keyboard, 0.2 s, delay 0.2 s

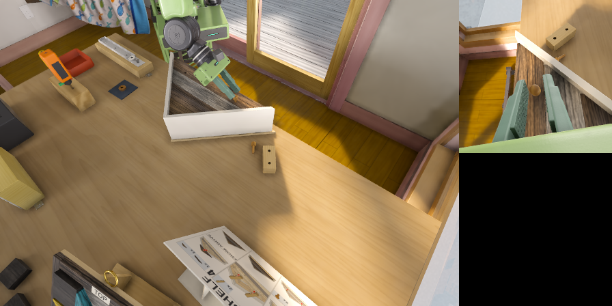R -6 561 604, 63 66 -41, -52 -4 -86, 23. Base. Camera 703, -4 83 56, 100 5 0

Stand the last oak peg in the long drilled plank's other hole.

> d15 r7 s32 k4 j12 z40
